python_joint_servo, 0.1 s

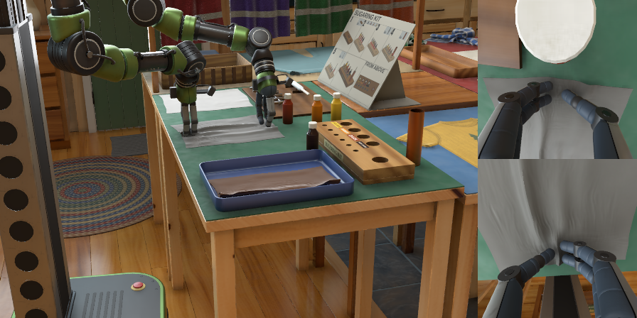R joints -38 -3 87 37 -67 110, 347 65 815, 0 -2 -100, 15 -99 2, 9, tips 0 -12 143, 12 13 145, -12 14 145. L joints -6 21 56 40 -70 93, 585 103 816, 0 3 -100, 15 -99 -2, 13, tips 0 15 144, 12 -15 146, -12 -15 146. Torso joints 748. Base. Camera 304 -1665 1389, 10 93 -36, 99 -12 -3
right.servo_j([-0.670, -0.053, 1.516, 0.640, -1.167, 1.927])
right.gripper.move(0.009)
right.move_thumb(0.000, -0.012, 0.143)
right.move_index(0.012, 0.013, 0.145)
right.move_middle(-0.012, 0.014, 0.145)
left.servo_j([-0.107, 0.372, 0.973, 0.693, -1.230, 1.624])
left.gripper.move(0.013)
left.move_thumb(0.000, 0.015, 0.144)
left.move_index(0.012, -0.015, 0.146)
left.move_middle(-0.012, -0.015, 0.146)
torso.move(0.748)
base.move(0.000, 0.000, 0.000)

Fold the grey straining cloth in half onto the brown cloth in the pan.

right.servo_j([-0.677, -0.050, 1.504, 0.631, -1.157, 1.928])
right.gripper.move(0.007)
right.move_thumb(0.000, -0.011, 0.143)
right.move_index(0.012, 0.012, 0.145)
right.move_middle(-0.012, 0.012, 0.145)
left.servo_j([-0.106, 0.378, 0.950, 0.697, -1.222, 1.615])
left.gripper.move(0.003)
left.move_thumb(0.000, 0.009, 0.142)
left.move_index(0.012, -0.010, 0.145)
left.move_middle(-0.012, -0.010, 0.145)
torso.move(0.747)
